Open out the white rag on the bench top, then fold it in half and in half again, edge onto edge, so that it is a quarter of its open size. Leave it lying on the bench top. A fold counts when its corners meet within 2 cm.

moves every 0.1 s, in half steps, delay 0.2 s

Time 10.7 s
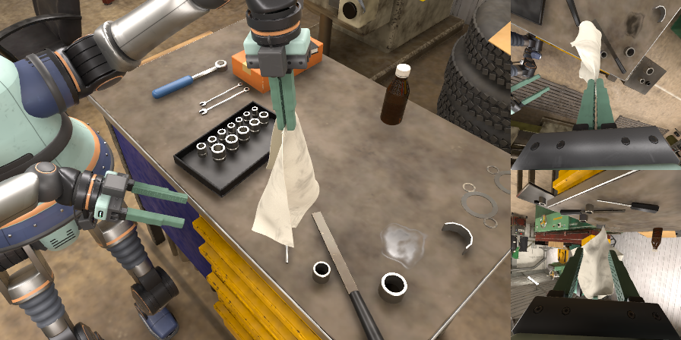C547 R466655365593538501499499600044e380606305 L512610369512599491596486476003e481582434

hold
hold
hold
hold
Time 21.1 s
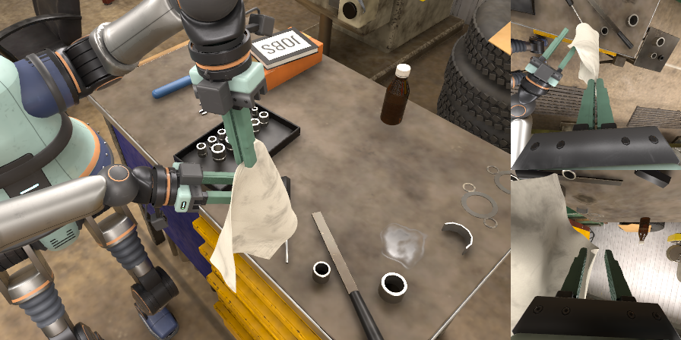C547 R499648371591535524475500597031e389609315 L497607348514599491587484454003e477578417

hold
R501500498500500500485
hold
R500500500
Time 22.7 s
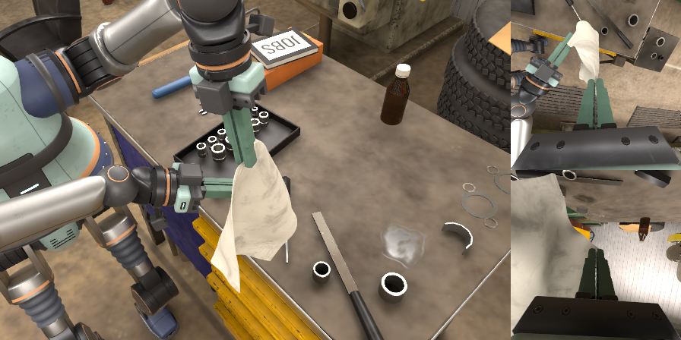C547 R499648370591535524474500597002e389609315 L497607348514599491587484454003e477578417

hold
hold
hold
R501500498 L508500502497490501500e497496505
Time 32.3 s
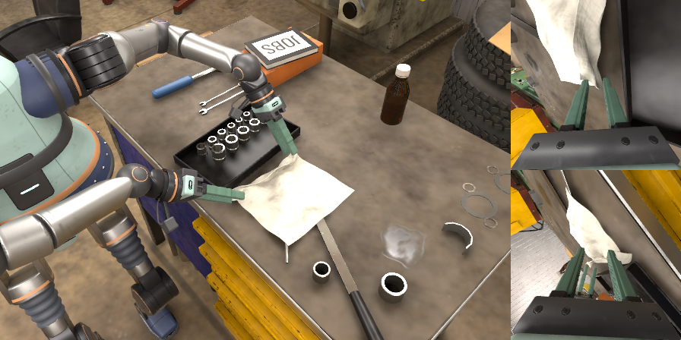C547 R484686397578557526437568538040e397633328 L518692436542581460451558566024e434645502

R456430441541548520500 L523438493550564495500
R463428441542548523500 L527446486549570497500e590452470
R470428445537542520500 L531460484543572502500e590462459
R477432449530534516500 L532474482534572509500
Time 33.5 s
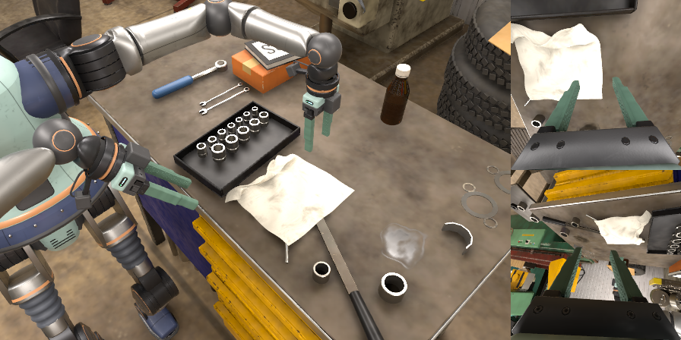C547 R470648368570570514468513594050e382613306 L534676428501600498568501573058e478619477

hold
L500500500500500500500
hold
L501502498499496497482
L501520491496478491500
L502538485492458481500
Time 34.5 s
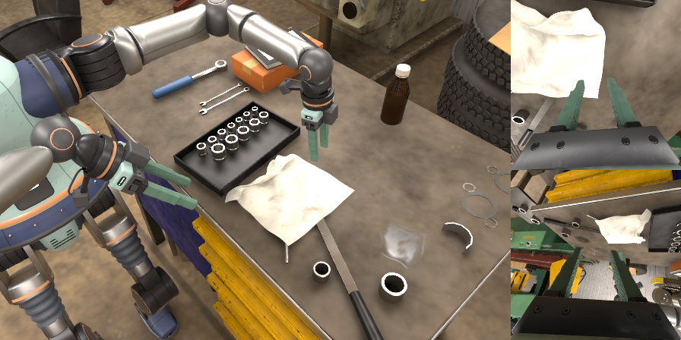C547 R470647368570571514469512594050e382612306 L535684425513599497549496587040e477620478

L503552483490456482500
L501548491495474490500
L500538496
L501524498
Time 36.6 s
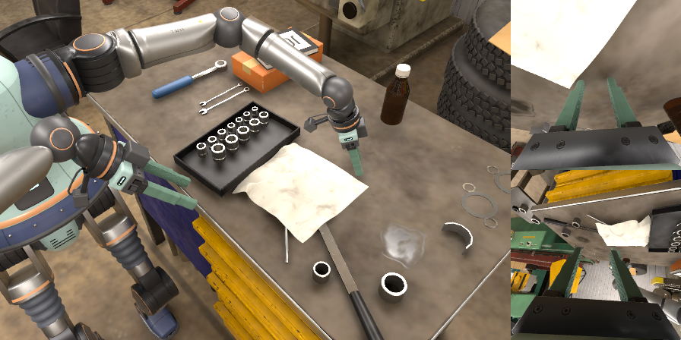C547 R470647368570571514469512594050e382612306 L562699429532595497508500600040e484622468

L551504516
L531502511
hold
hold
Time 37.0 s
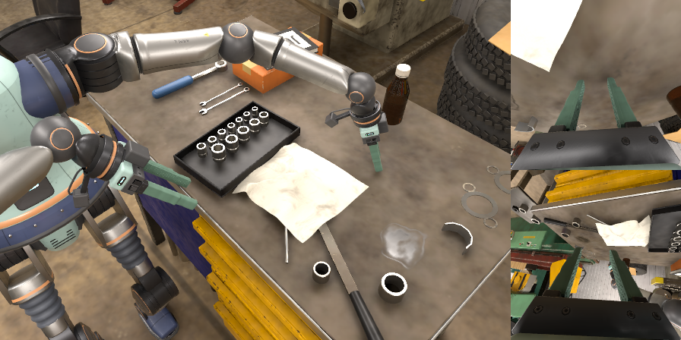C547 R470647368570571514469512594050e382612306 L575700433532595496510501600040e489625456

hold
L481488493
L459476487
L437474485
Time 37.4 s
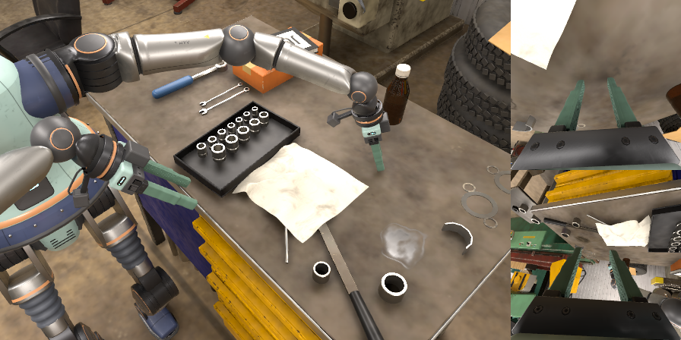C547 R470647368570571514469512594050e382612306 L575699433533594497510500600040e489625455

L421480483502498501500
L413490482502496501500
L409498480502496501500
L413504482502496501500
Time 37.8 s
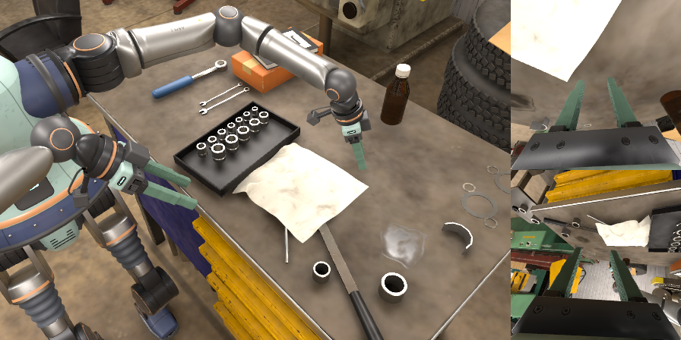C547 R470647368570571514469512594050e382612306 L560695429533594497509500600040e484622469

L419512484
L442522488500498500500
L463530492
L483530494
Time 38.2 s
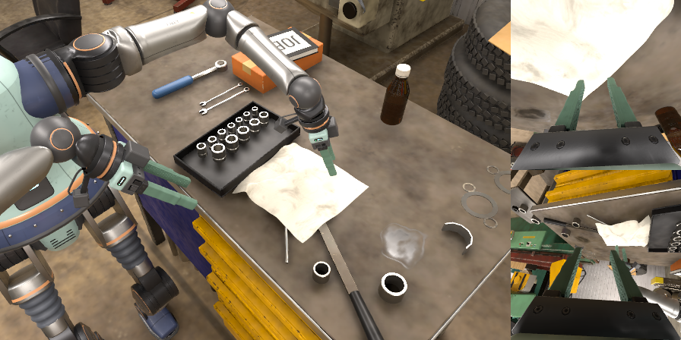C547 R470647368570571514469512594050e382612306 L542696426533594499506499600040e477621479

L497524498
L500514500
hold
hold
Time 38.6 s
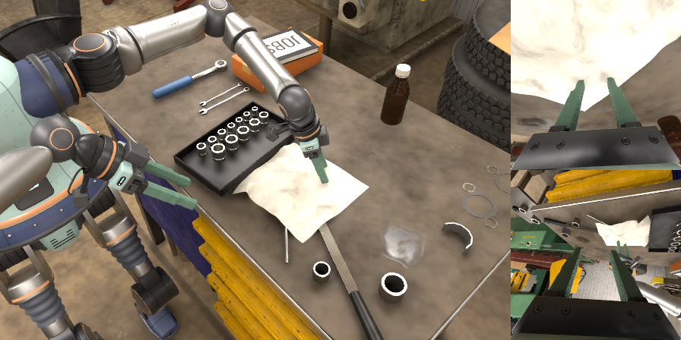C547 R470647368570570514469512594050e382612306 L539701425533594498506500600040e477622479

L518510509
L538510518501502503500
L549510523
L552510522502502501500
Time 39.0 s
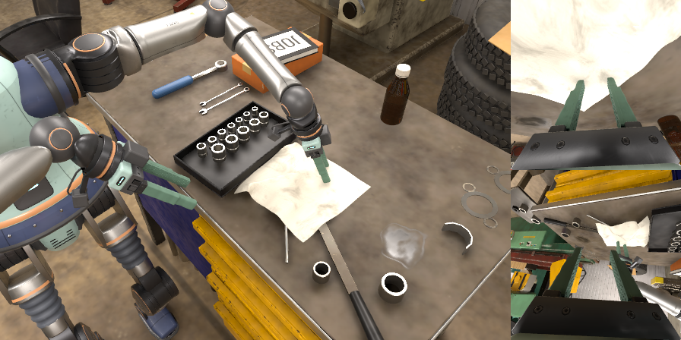C547 R469647368570570514469512594050e382612306 L541701426533594498506500600040e477622479

L554510523500504500500
L554510523
L551510524
L552510522502502501500
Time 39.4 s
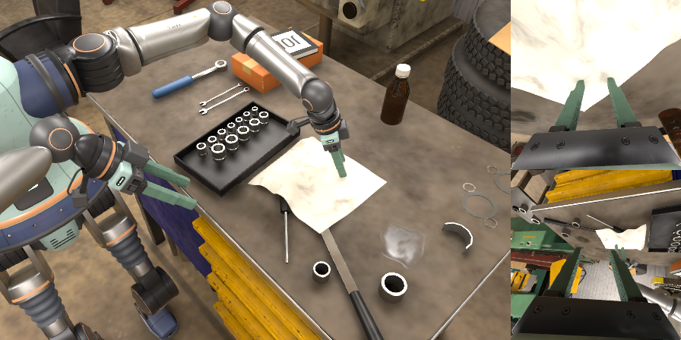C547 R469647368570570514469512594050e382612306 L552701430533594497508500600040e479622475

L554510523e521500466
L552510522500502500500e520500463
L550512521500504500500
L543512519
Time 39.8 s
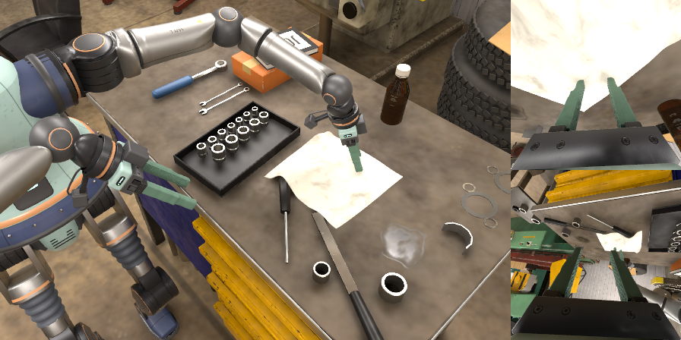C547 R469647368570570514469512594050e382612306 L563701434533594498509499600040e483622469

L528512512
hold
hold
L501512503
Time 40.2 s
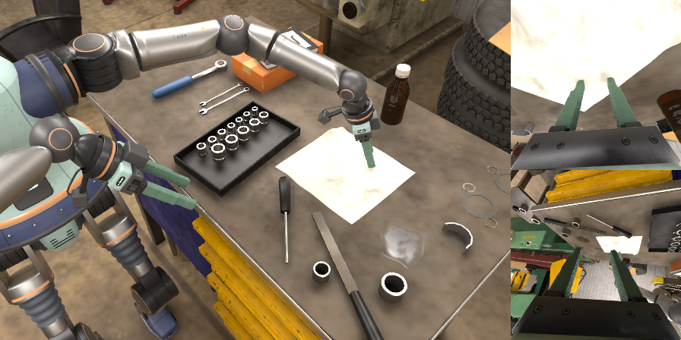C547 R469647368570570514469512594050e382612306 L571701437533594497510499599040e486623462

L501508503
L502492501
L502476501500506500516
L503470507497528493500
L504476516493552489500
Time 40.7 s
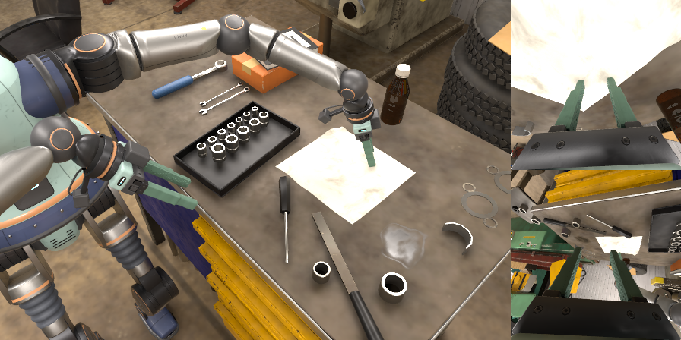C547 R470647368569571514469512594050e382613306 L571699437533595498511499599041e486623462

L506482525489566487500
L508484526489570487500
L507484523489568487500
L505486519491562488500
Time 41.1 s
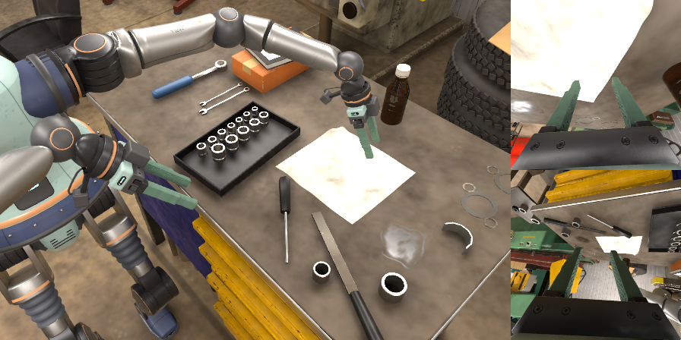C547 R470647368570571514469512594050e382612306 L572695441535591479547502588056e483623469

L504490512493542491500
hold
hold
hold
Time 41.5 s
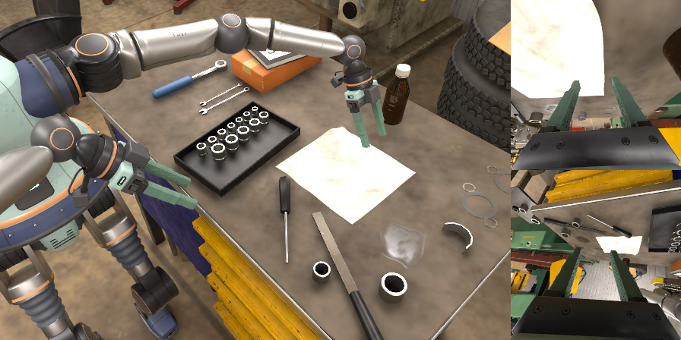C547 R470647368570571514469512594050e382612306 L573692445530587462576502565056e484625467

L499518502501500498500
L501534503499500497500
L501536503
L501532503498500499500
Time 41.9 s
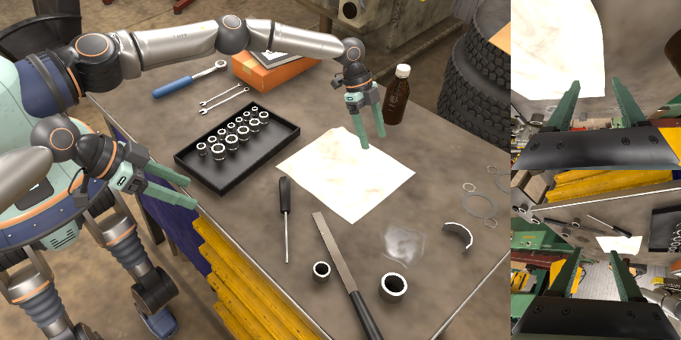C547 R470647368570571514469512594050e382612306 L573695445531587462576502565056e484626467

L500526500
L500518500
L500508500
L500508500
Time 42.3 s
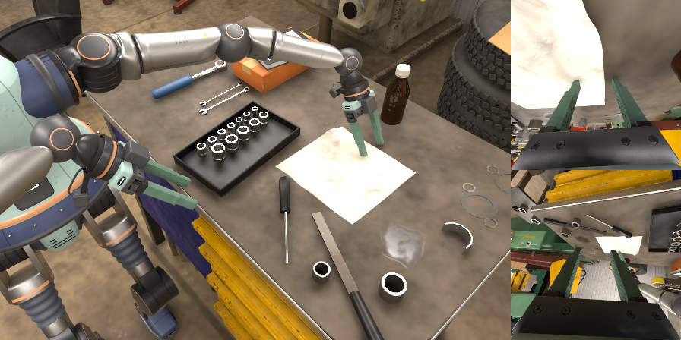C547 R470647368570571514469512594050e382612306 L573701445531587461576502565056e485629464

hold
hold
L496508495502500501489
L491508492502500501477
L489508491
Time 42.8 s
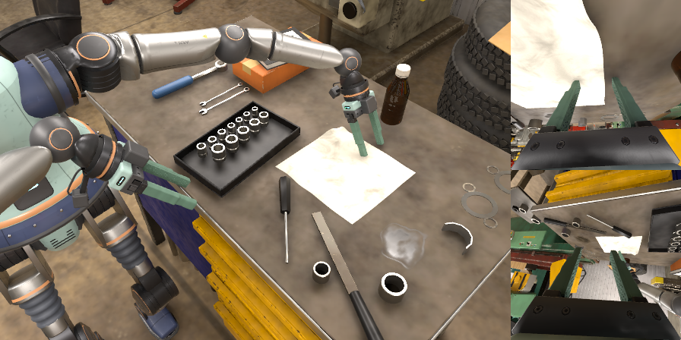C547 R470647368570570514469512594050e382612306 L573701445532586461576502565056e485630464

L492508493502500501490
L491508492501502503490
L489508491501502503490
L489508491501500503490
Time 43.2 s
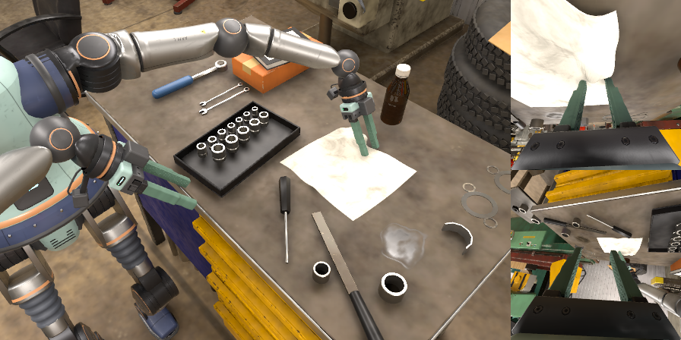C547 R470647368570570514469512594050e382612306 L571701444532586461575502566032e484628467

L489508491501500503490
L490508494501500503492
L491508492500502500493
L493508496
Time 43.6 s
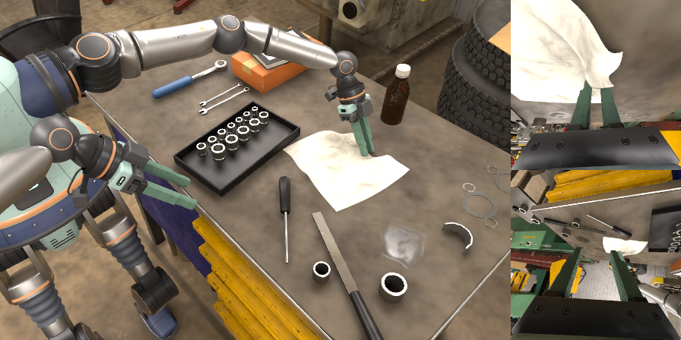C547 R470647368570570514469512594050e382612306 L569701442530586460575504566014e483627469

L495504497502500501495
L490492497
L487480495503500499500
L484472495504500498500
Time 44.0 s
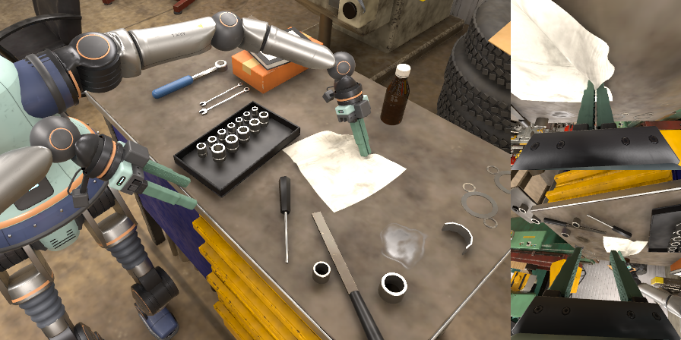C547 R470647368570571514469512594050e382612306 L567701441531586460576504565002e482626471

L486474496
L492484498
hold
hold
